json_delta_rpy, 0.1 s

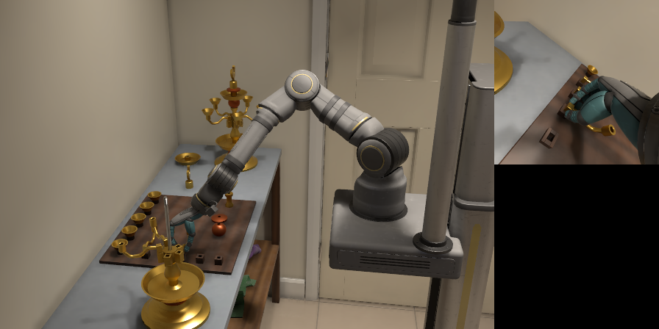R 561 131 46, -1 23 -97, 100 0 0, 12, tips 13 27 104, 18 52 105, 3 50 105. Base. Camera 146 1336 857, 17 -89 -42, -98 -18 -2

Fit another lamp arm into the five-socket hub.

{"arm": {"grip": 0.05, "thumb": {"thumb_x": 0.0, "thumb_y": 0.9, "thumb_z": 0.0}, "index": {"index_x": 0.0, "index_y": -1.0, "index_z": 0.0}}}
